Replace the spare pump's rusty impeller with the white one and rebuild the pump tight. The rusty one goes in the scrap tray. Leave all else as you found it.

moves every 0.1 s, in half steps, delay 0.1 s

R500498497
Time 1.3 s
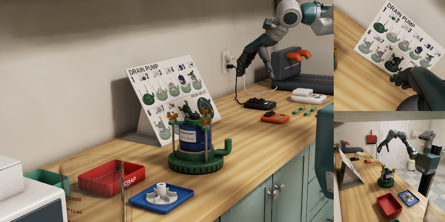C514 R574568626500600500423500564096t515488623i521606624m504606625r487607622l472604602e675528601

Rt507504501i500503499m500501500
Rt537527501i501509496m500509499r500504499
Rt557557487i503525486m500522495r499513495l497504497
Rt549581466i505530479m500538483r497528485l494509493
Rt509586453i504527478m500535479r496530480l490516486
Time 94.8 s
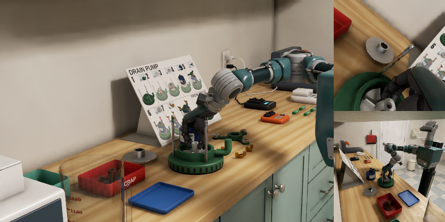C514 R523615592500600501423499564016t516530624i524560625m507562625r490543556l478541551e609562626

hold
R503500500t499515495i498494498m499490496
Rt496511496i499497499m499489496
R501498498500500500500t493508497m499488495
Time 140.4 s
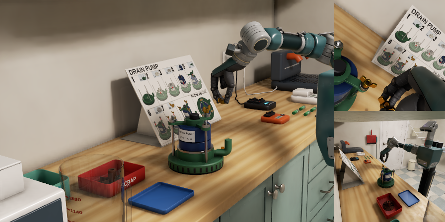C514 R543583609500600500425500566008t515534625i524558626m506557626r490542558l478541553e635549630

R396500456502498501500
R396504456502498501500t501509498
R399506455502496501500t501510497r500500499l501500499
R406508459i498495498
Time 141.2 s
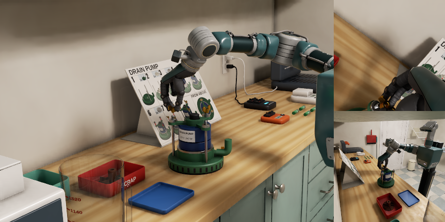C514 R506586594501600500423500564007t516535625i524558625m506557626r490543557l478541552e598546619

hold
R501500496502500501500
R501502496
R501506496502500501500
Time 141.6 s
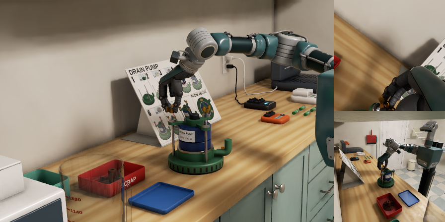C514 R505586594500600500423500563007t516535625i524558626m506557625r490543557l478542552e598546619

R503508497
R501510498
R501510498t499510497
R500510497
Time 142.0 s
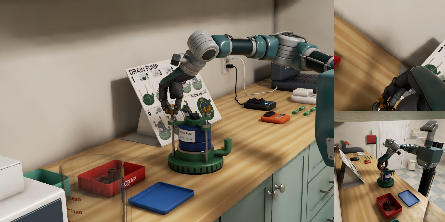C514 R506588594500600500423500563007t516535625i524558626m506557625r490543557l478542552e598547619

R500508497
R500508497
hold
R500502497t500509498i500495499
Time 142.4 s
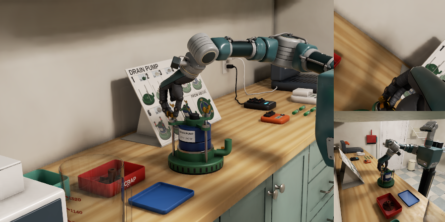C514 R506589594500600500423499563007t515535625i523558625m506557625r490543557l478542552e598548620

R500500497t500508498i500496499m500497499
Rr500500501l500499501
Rt500506498i499497499m500498499
Rt500502500i500499500m500499500l501500500
R500498497t500499500i500501500m500501500r500500499l500501499
Rt500499500i500501500
R501496496t500498500i500502500m500502500
R501496496t500498500i500503500m500503500
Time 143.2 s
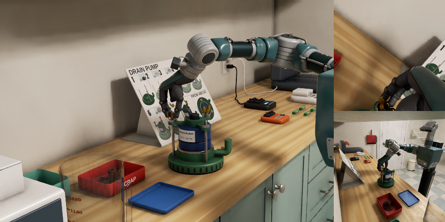C514 R506590594500600500423500563011t515532625i524558626m506558626r490543557l478542552e598548620

R501492496t500495500i500506500m500506500r500500501l500500501
R500472497t500493499i500509499m500509499r500500503l501498503
R504452498r500499504l500499503
R523448510t500497499i500504500l501498505
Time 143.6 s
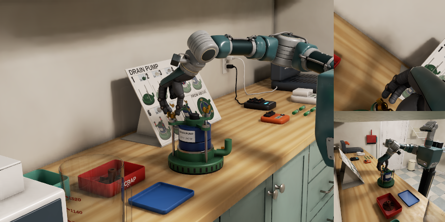C514 R506586594500600500423500563024t515527625i524566625m506566625r490542559l478540554e598547619

R549458526r500497504e548482520
R574478542r500498504l501499504e576494534
R592496552l500500502e595508539
R598510558r500500502e607518538
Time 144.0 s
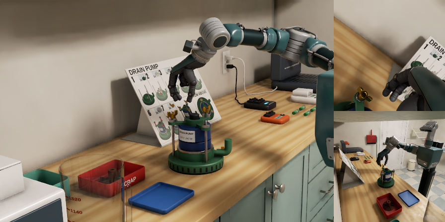C514 R517579601499600501423499563028t515525624i524569625m506568625r490540564l479539558e607544623

R598516558l500500501
R595524555r500501501
R592536552
R583554547
